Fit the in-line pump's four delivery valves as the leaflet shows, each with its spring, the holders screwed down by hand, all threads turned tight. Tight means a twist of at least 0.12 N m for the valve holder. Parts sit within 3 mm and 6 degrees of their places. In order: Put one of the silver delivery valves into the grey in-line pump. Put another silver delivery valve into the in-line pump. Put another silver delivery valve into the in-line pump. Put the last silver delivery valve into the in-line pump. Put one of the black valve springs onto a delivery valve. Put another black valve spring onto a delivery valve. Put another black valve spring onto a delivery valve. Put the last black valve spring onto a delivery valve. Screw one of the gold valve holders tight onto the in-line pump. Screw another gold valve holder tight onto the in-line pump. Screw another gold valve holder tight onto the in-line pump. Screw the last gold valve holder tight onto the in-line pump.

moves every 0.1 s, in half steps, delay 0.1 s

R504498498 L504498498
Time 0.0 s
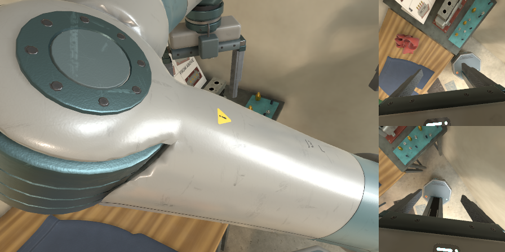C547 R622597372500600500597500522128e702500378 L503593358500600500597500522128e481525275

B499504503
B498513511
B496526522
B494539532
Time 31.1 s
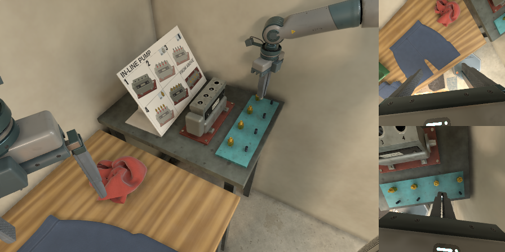C547 R559658444500600500575500566005e632565408 L442593292500600500587500550128e446525206

R376422525500512500500
R372432526501514502500
R368442527501514502500
R374456525503514500500
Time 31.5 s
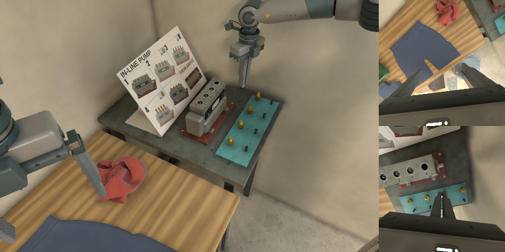C547 R539647449500600499580500560005e611564406 L442593292500600500587500550128e446525206

R384468525503512500500
R404484519503512500500
R431498514501510502500
R459508508501508502500
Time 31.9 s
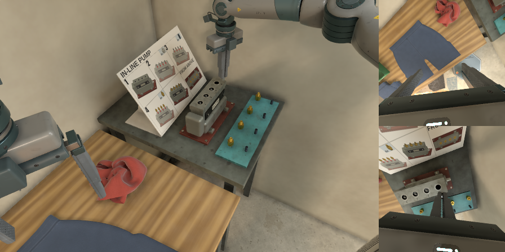C547 R522643452500600500584500555005e589569400 L442593292500600500587500550128e446525206

R481512504
R496512501
R502508499
R503504498
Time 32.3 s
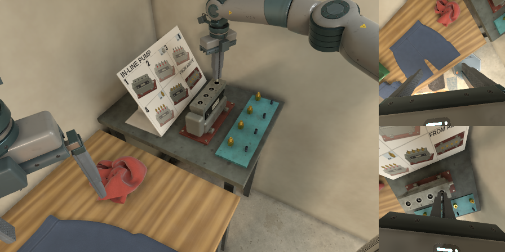C547 R519645453500600500585500553005e585571398 L442593292500600500587500550128e446525206

hold
hold
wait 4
R506498498
hold
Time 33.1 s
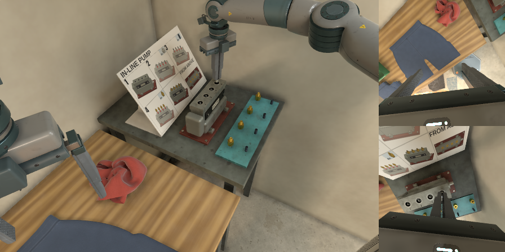C547 R519646453500600500585500553005e585572398 L442593292500600500587500550128e446525206

hold
hold
R505504496
R503510498
R503516498
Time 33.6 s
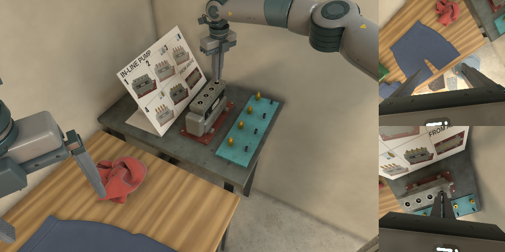C547 R519646453500600500585500553005e585572398 L442593292500600500587500550128e446525206

R503520498
R503520498
R505518496
R506514498
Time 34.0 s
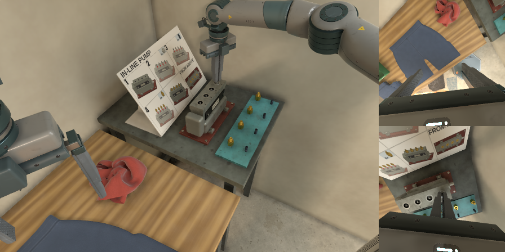C547 R519649453500600500585500553005e585573398 L442593292500600500587500550128e446525206

R506508498500500500519
R504504499
hold
hold
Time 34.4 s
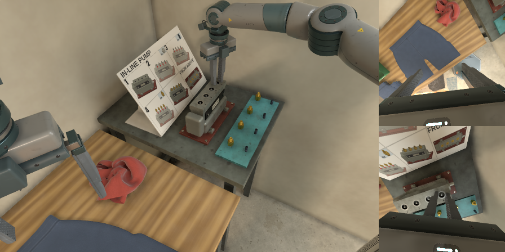C547 R519651453500600500585500553024e585575399 L442593292500600500587500550128e446525206

hold
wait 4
R504482495500496500500
R506468491500490500500
R516462471500486500500
